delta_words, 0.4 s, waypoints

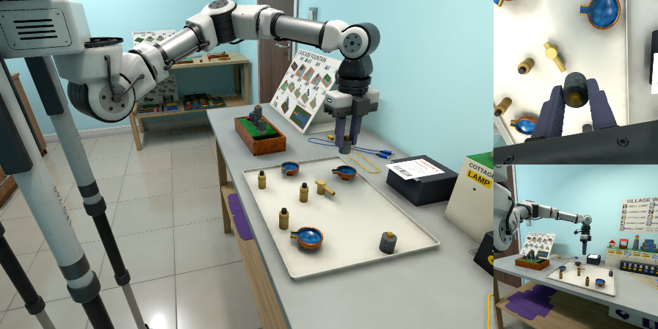R 230 298 645, 1 100 0, 96 -1 28, 26. Base. Camera 1262, -2 48 88, 100 4 0

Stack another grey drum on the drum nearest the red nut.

R left 66 up 20 away 132 tipaway 0 close 12 B500500500
